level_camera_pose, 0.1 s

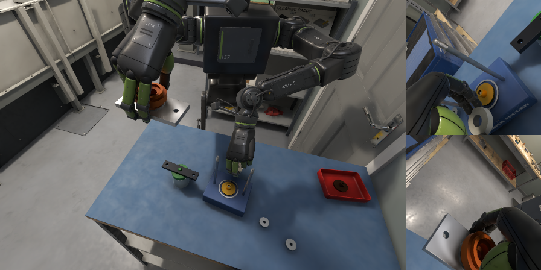R -88 230 288, -15 99 7, -39 1 -92, 53, tips 15 12 124, 23 80 125, 6 80 125, -10 43 56, -22 42 51. L 124 536 355, 18 98 -7, 39 -1 92, 33, tips 15 -20 124, 24 -68 125, 6 -68 126, -10 -42 56, -22 -42 51. Base. Camera 639, 2 74 67, 100 -2 0
R478557322485599507461501408053t500500500i500500500m500500500r500500500l500500500 L531634339518598493539499592033t500500500i500500500m500500500r500500500l500500500 B500500500

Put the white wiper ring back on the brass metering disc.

R478557322485599507461501408038t500516498i500493499m500492498l501499501 L526634330517598493539500592019t501491499i499505499m500505499
